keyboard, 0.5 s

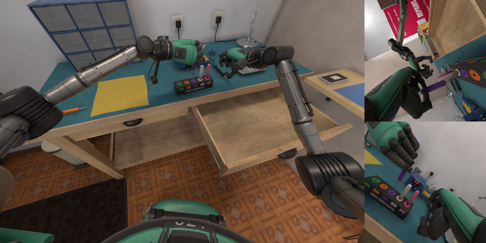R 181 295 518, -19 91 38, -39 -42 82, 16, tips 18 25 107, 17 68 108, 6 43 74, -10 40 66, -21 39 59. L 55 231 525, 45 29 84, -88 0 47, 4, tips 18 -32 106, 19 -58 108, 6 -44 68, -10 -41 61, -22 -40 55. Base. Head 5 44. Camera 1274, -1 79 61, 100 1 0

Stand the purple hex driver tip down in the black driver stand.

R> x1 L> d3 f19 w7 k4 e1 x2
